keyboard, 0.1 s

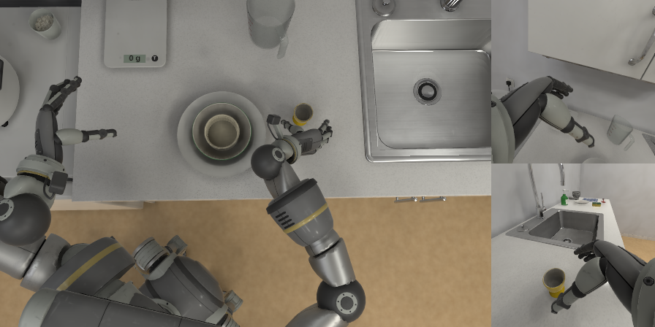R 156 932 241, 2 78 62, 100 0 -3, 81, tips 12 -13 102, 18 92 103, 3 92 104, -11 92 100, -24 90 84. L -241 616 183, 63 54 56, 56 18 -81, 81, tips 13 10 103, 18 -89 104, 3 -89 105, -11 -90 102, -24 -88 86. Camera 1946, 1 99 15, 100 -1 0

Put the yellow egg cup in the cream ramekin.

R> f1 w1
